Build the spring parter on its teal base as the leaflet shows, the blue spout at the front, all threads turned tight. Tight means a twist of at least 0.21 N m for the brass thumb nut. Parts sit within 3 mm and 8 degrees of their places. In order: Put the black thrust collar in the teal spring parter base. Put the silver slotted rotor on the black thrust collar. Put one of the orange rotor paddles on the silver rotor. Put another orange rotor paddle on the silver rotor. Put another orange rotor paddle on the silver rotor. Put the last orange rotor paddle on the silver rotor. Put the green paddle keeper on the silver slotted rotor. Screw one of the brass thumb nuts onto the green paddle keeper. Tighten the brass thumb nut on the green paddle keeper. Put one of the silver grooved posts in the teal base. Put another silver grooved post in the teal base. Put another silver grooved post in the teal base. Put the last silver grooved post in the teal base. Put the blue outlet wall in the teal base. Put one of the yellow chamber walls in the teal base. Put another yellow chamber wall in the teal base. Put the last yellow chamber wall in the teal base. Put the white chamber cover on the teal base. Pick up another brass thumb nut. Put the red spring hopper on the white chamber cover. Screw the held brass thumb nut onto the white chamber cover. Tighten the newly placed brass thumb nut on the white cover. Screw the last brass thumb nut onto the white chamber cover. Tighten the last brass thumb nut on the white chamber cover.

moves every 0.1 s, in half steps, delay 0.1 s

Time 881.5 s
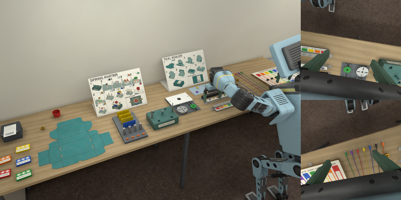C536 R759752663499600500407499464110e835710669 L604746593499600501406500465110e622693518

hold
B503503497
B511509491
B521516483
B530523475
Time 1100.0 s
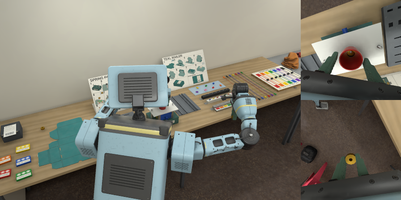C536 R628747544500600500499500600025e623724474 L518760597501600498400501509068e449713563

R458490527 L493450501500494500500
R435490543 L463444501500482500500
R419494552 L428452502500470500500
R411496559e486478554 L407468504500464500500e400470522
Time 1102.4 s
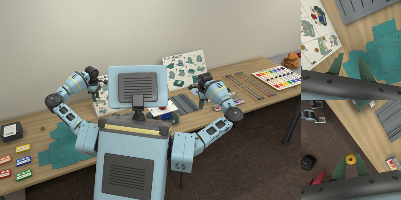C536 R581747574499600500499500600025e610715506 L395746597501600499488500401041e351714537

L397500501501464502500
L402502500500466503500
L410502501500468503500
L433506501500476503500
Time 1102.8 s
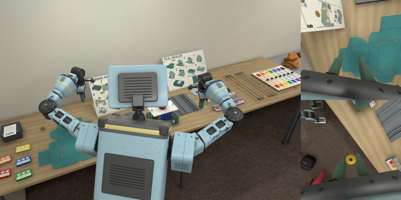C536 R581747574500600500499500600025e610715506 L373747596501600500515500401041e345718530

L460508501500486500500
L480506500500492500500
hold
hold
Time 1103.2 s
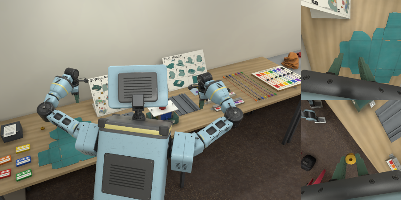C536 R581747574500600500499500600025e610715506 L367748596501600499522499402041e344719528

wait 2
B500501501
B497505508
B493512520
B489520532
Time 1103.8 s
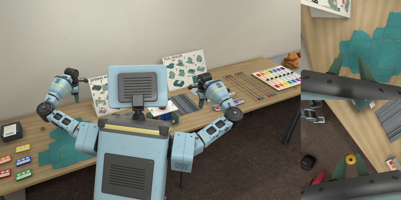C536 R576747576499600500496500600025e606715508 L362748593500600499525499403041e340719524

B485525541
B483528546
B484527544
B487522536
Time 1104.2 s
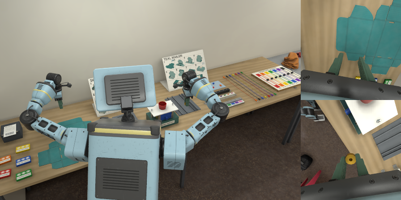C536 R549747583500600500485500599025e586715521 L334748574500600500536499407041e320719500

B491515525
B496507513
hold
hold
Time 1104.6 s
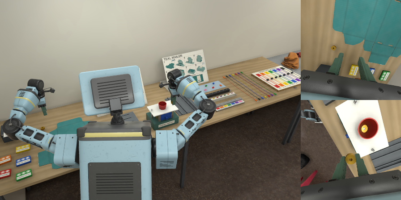C536 R534746585500600500478500598025e578715524 L321748562501600500542500409041e313719491

hold
hold
hold
hold
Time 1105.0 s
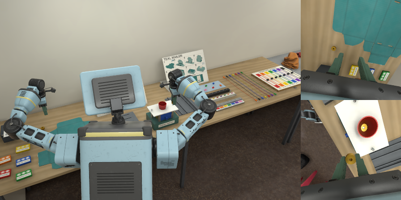C536 R535747585499600500479500598025e578715524 L322748563500600500542499409041e313719492

hold
R500500510500480500500
R500502520500458500500
R500502530500438500500
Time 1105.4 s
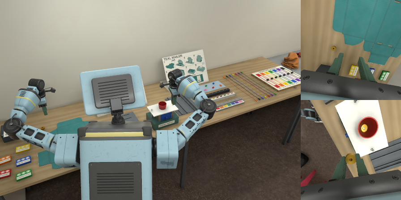C536 R535747586499600500468500595025e577715526 L322748563500600500542499409041e313719492

R501502537500424500500
R501502540500416500500
R501504540500416500500
R501504540502416499500e475494520
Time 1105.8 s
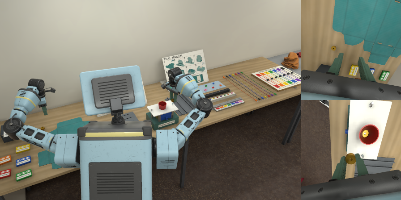C536 R535747595500600499421500562025e571716531 L322748563500600500542499409041e313719492

R502504539503416500500
R501506537501418502500
R500510533500426500500
R502516522502448499500
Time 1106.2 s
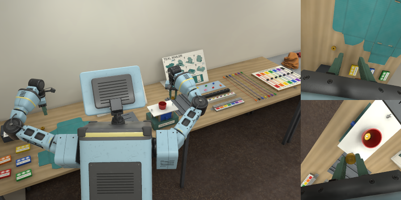C536 R535749603499600500400499505025e566716536 L322748563500600500542499409041e313719492

R502518509502472499500
R501512502500488500500
hold
hold
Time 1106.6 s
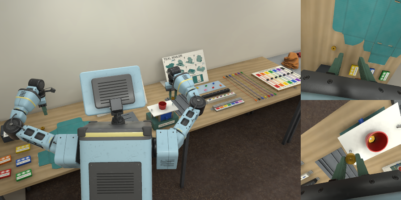C536 R536752605500600500401500485025e565717536 L322748563500600500542499409041e313719492

hold
R501520504
R503538508
R502542506
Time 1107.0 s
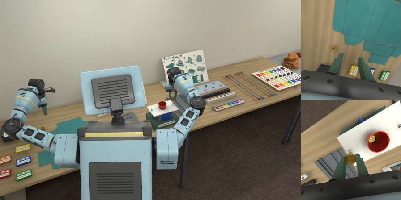C536 R536756606500600500401500485025e566719536 L322748563500600500542499409041e313719492

R500532503
R500518500
hold
hold
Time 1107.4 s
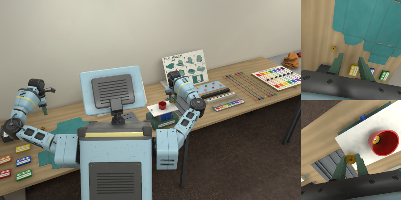C536 R536761606500600500401500485025e566721536 L322748563500600500542499409041e313719492

hold
R500502500
R500506500
R500510500
R500510500
R500510500
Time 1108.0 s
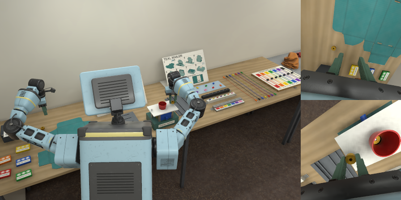C536 R536762606500600500401500485025e567722536 L322748563500600500542499409041e313719492

R500510500
R500510500
hold
hold
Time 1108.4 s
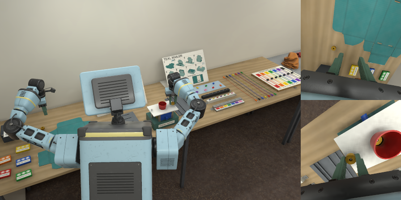C536 R536764606500600500401500485025e567723536 L322748563500600500542499409041e313719492

R500502500500544500500
R500502500500590500500
R500502500500606500500e502494499
R498502501500604500500
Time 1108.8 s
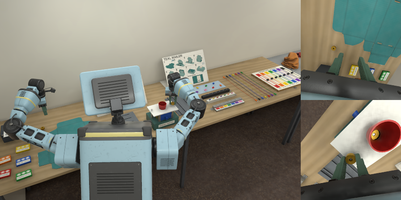C536 R536764606500600500404500528025e567722536 L322748563500600500542499409041e313719492

R498502501500606500500
R498502501500606500500
R498502501500606500500
R498502501502608499500
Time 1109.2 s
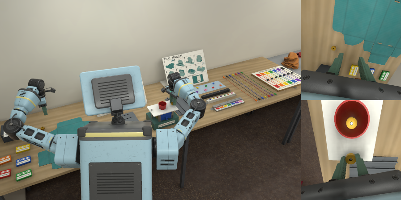C536 R536764606500600500464500593025e567722536 L322748563500600500542499409041e313719492

R498502501500606500500
R497502502500606500500
R497502502500606500500e500494500
R497502502500602500500
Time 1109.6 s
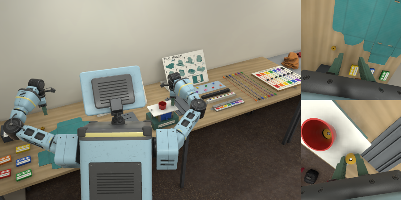C536 R536764606500600500532500595025e567722536 L322748563500600500542500409041e313719492

R498502504500576500500
R498502504500548500500
R498502504500538500500
R498502504500536500500
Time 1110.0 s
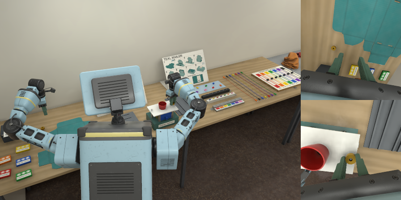C536 R536764606500600500577500563025e567722536 L322748563500600500542500409041e313719492

R498502504500534500500
R498502504500540500500
R498502504500566500500
R498502504500590500500
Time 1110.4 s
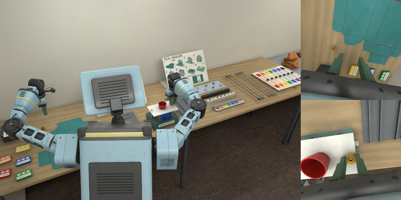C536 R536764606500600500592500539025e567722536 L322748563500600500542500409041e313719492

R498502504500602500500
R498502504500606500500e497492500 Le500500500
R501502504500606500500
R501502504500608500500
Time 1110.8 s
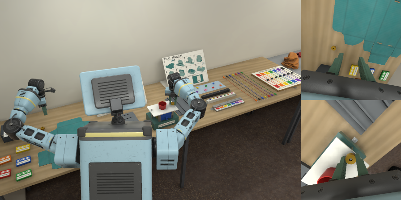C536 R536764606500600500593501463025e567721535 L322748563500600500542500409041e313719492

R501502504499606498500
R501502504500606500500
R501502504500606500500
R501502504499606498500
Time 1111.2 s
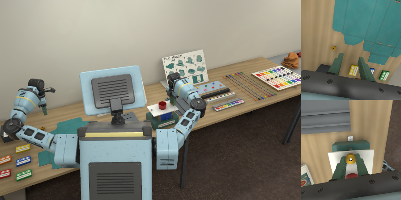C536 R536764606500600500529500404025e567721536 L322748563500600500542499409041e313719492

R500502503500606500500e497494502
R501502502500608500500
R501502502500608500500
R501502502500598500500
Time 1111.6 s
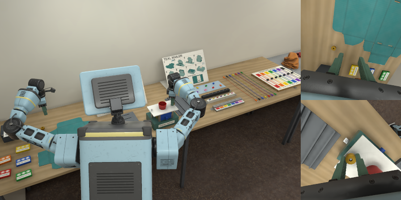C536 R536764606500600500459500409025e567720535 L322748563500600500542499409041e313719491

R501502502500562500500
hold
hold
hold
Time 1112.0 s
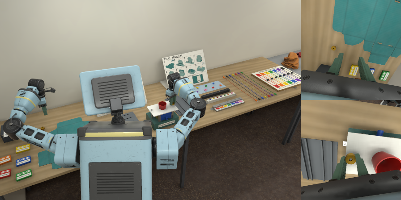C536 R536764606500600500429500430025e567720535 L322748563500600500542499409041e313719491

R501502502500454500510
R501502502500408500508
R501502502500392500500
R500500500500390500500e497494500
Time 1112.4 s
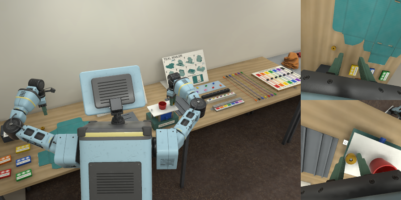C536 R536765606499600500466500406033e567721536 L322748563500600500542499409041e313719491

R499500498500390500500
R500498500500390500500
R500500500500390500500
R500500500500390500500
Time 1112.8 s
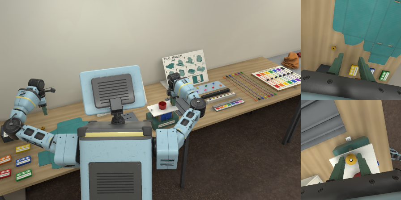C536 R536764606500600500547500412033e567721536 L322748563500600500542499409041e313719491

R500500500500388500500
R500500500501390502500
R500500500501390502500
R500500500500390500500
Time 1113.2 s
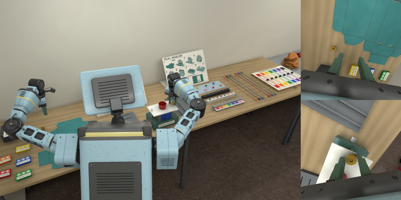C536 R536765606499600500599501486033e567722536 L322748563500600500542499409041e313719491

R500500500500390500500e500496500
R500500500500390500500
R500500500500388500500
R500502500500388500500
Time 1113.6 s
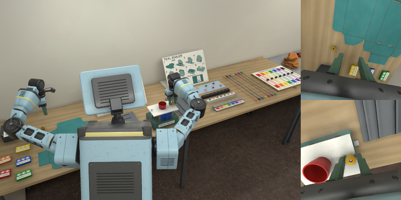C536 R536765606500600500577500564033e567722536 L322748563500600500542499409041e313719491

R500500500500390500500
R500500500500392500500
R500500500500390500500
R500500500500390500500
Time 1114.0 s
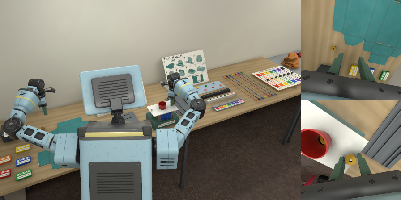C536 R536765606500600500514500599033e567722536 L322748563500600500542499409041e313719491

R500500500500390500500e502496499
R500500500500390500500
R500498500500390500500
R500500500498388501500
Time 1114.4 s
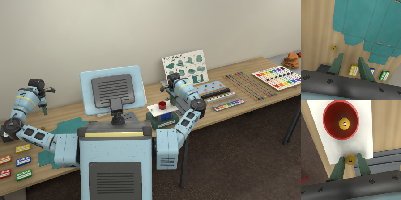C536 R536764606500600501428500570033e567722536 L322748563500600500542499409041e313719491

R500502500498390501500
R500500500500398500482
R500498500500438500500
R500500500500486500500
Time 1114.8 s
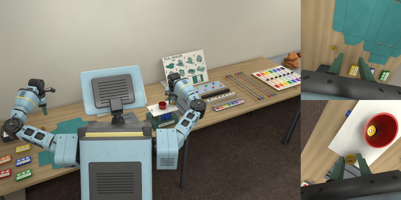C536 R536765606500600500401500510027e567723536 L322748563500600500542499409041e313719492

R498500501500544500500
R498500501500588500500e500492500
R498500501500606500500
R498500501500608500500
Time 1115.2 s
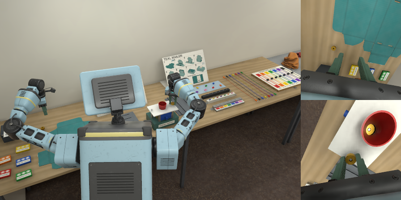C536 R536765606500600500413500549026e567722536 L322748563500600500542499409041e313720492

R498500501500610500500
R498500501500610500500
R498500501500612500500
R498500501500610500500
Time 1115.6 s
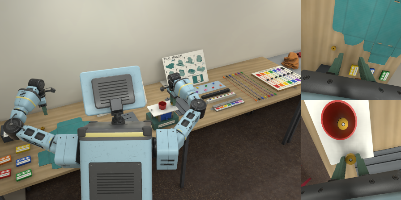C536 R536765606500600500478500598026e567722536 L322748563500600500542500409041e313720492

R497500502500610500500
R497500502500610500500e498492501
R498500504500610500500
R498500504500610500500
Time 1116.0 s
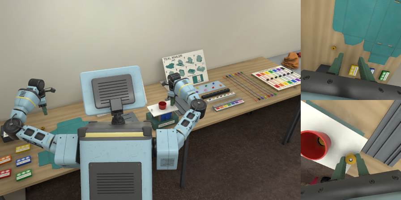C536 R536765606500600500558500581026e567722536 L322748563500600500542500409041e313719492

R498500504500608500500
R498500504500610500500
R498500504500610500500
R498500504502612499500
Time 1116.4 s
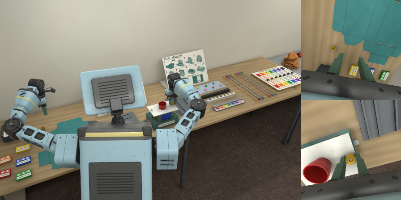C536 R536765606500600500599500512026e567722536 L322748563500600500542499409041e313719492

R498500504502610499500e502492499
R501500504502610499500
R501500504502610499500
R501500504502610499500
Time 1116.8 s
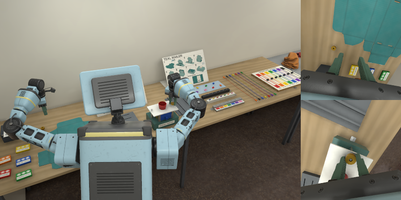C536 R536765606499600500575500434026e567721536 L322748563500600500542500409041e313719491

R501500504500610500500
R501500504500610500500
R500500503499610498500e497492500 Le500502500
R501500502499612498500
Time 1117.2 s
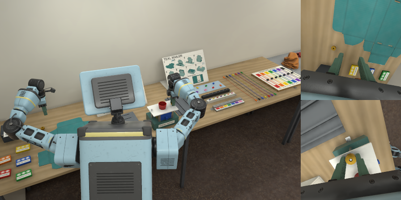C536 R536765606499600500501500400026e567720535 L322748563500600500542500409041e313719491

R501500502499610498500
R501500502500602500500
R501500502500564500500
hold
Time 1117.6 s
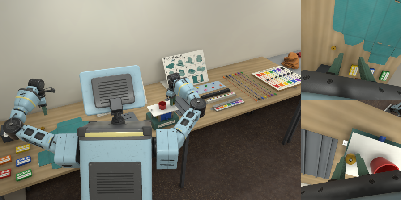C536 R536765606500600500432500427026e567720536 L322748563500600500542499409041e313719491

hold
hold
R501500502500454500510
R501500502500406500506
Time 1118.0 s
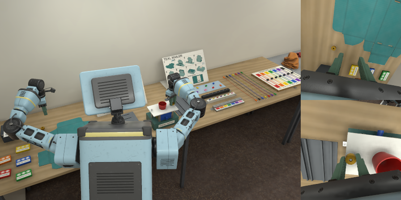C536 R536765606500600500432500427027e567720536 L322748563500600500542499409041e313719491

R500500500500390500500
R500500500500390500500
R500500500500390500500e500496500 Le500502500
R500500500500390500500
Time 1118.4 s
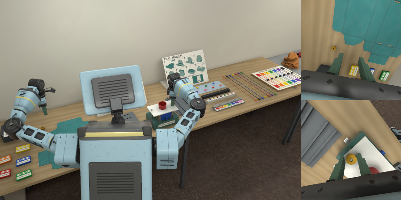C536 R536765606500600500507500400032e567721536 L322748563500600500542499409041e313719492

R500500500500390500500
R500500500500390500500
R500500500500390500500
R500500500500392500500
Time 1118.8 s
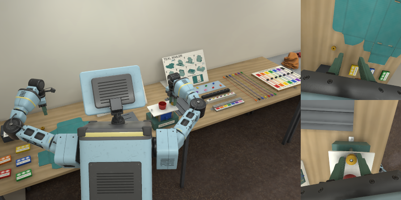C536 R536765606500600500579500439032e567721536 L322748563500600500542499409041e313719492

R500500500500392500500
R500500500500390500500
R500500500500390500500e502498499
R500500500498390501500
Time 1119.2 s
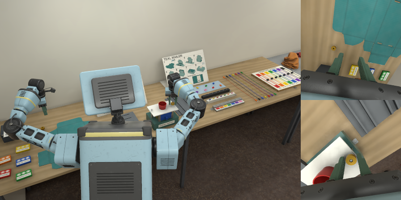C536 R536765606500600500598500517032e567722536 L322748563500600500542499409041e313719492

R500500500498390501500
R500502500501390502500
R500500500501390502500
R500500500500388500500
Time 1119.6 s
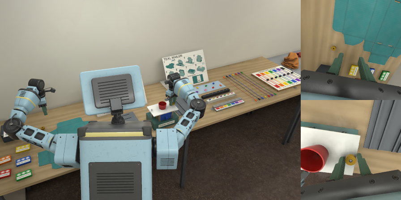C536 R536765606500600500544500590032e567722536 L322748563500600500542499409041e313719492

R500500500500390500500e500496500
R500500500500392500500
R500498500500390500500
R500500500500388500500
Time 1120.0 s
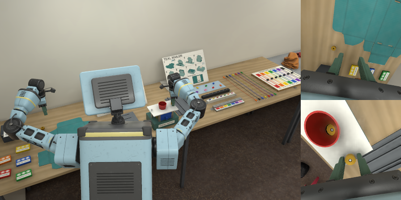C536 R536765606500600500462500593032e567722536 L322748563500600500542499409041e313719492

R500500500500390500500
R500500500500390500500
R500500500500390500500
R500500500500396500482e500496500
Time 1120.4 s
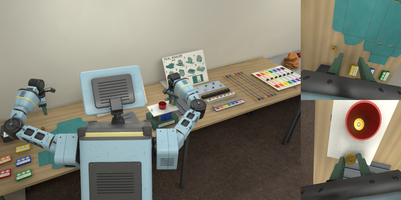C536 R536765606500600500410500544032e567723536 L322748563500600500542499409041e313719492

R500500500500438500500
R500500500500488500500
R500500500500544500500
R500500500500586500500
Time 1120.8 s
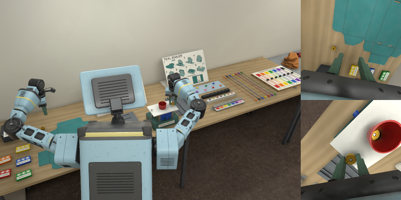C536 R536765606500600500402500522026e567723536 L322748563500600500542499409041e313719492

R498500501500606500500
R498500501500610500500
R498500501500610500500
R498500501500610500500e500492500
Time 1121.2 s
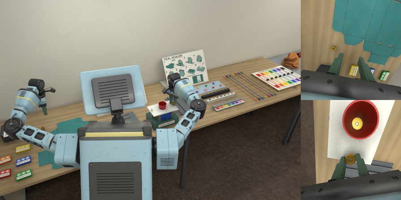C536 R536765606500600500449500586026e567723536 L322748563500600500542499409041e313719492

R498500501500612500500
R498500501500610500500
R497500502500610500500
R497500502500608500500
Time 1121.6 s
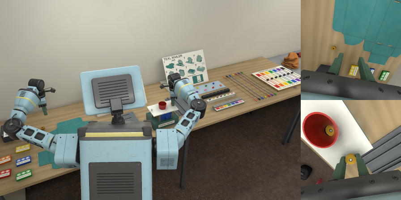C536 R536765606500600500520500598026e567722536 L322748563500600500542499409041e313719492

R497500502500610500500
R498500504500610500500
R498500504500610500500
R498500504500612500500e500492500
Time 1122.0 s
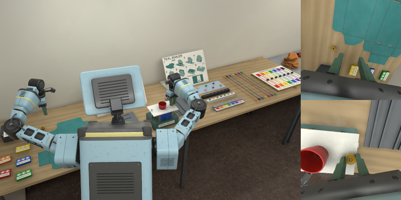C536 R536765606500600500591500542026e567722536 L322748563500600500542500409041e313719492

R498500504500610500500
R498500504502608499500
R499500506502610499500
R501500504502612499500
